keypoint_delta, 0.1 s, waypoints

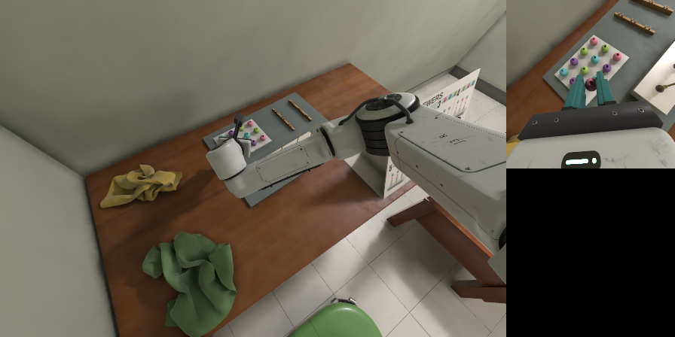R -47 551 428, 8 66 75, 99 0 -11, 23. Base. Head -30 60. Camera 667, 0 87 50, 100 0 0

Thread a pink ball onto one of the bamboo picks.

R538468493504500499495500501 B500500500 E499498
